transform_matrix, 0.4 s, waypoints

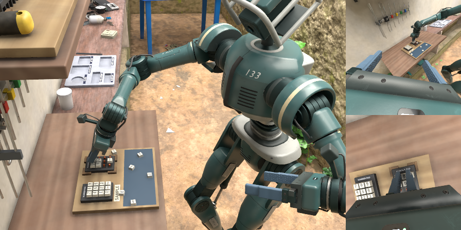R 585 -160 62, 40 -17 -90, -39 -92 0, 14. L 355 388 357, 52 -80 -30, -82 -37 -44, 110. Base. Camera 766 733 900, -39 -70 -60, -88 47 3
right matrix: 0.828 -0.390 0.402 0.585 -0.351 -0.921 -0.170 -0.160 0.437 0.000 -0.899 0.062; gripper: 0.014
left matrix: -0.236 -0.819 0.524 0.355 -0.477 -0.372 -0.796 0.388 0.847 -0.437 -0.303 0.357; gripper: 0.110
base: 0.000 0.000 0.000

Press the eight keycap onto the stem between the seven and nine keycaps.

right matrix: 0.828 -0.390 0.402 0.585 -0.351 -0.921 -0.171 -0.160 0.437 0.000 -0.899 0.064; gripper: 0.019
left matrix: -0.235 -0.819 0.524 0.355 -0.477 -0.372 -0.796 0.388 0.847 -0.437 -0.303 0.357
